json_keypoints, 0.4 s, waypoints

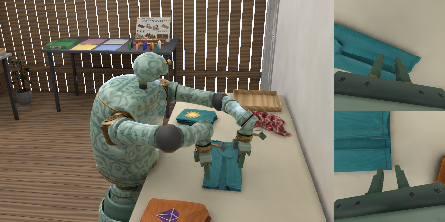R 443 -99 70, 12 2 -99, 34 -94 2, 28. L 561 25 76, -8 -2 -100, 33 -94 -1, 28. Base. Camera 745 -1338 919, -33 86 -40, 94 35 -3
{"right": {"points": [429.2, -101.8, 188.7, 435.4, -76.6, 69.1, 451.6, -121.6, 70.0]}, "left": {"points": [571.3, 27.2, 195.6, 569.3, 2.5, 75.7, 553.6, 47.8, 76.2]}, "base": [0.0, 0.0, 0.000]}

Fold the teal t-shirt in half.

{"right": {"points": [421.7, -97.6, 149.7, 433.8, -71.0, 30.9, 441.4, -118.2, 30.7]}, "left": {"points": [584.3, -63.5, 152.0, 575.1, -89.4, 32.8, 568.0, -42.1, 32.6]}}
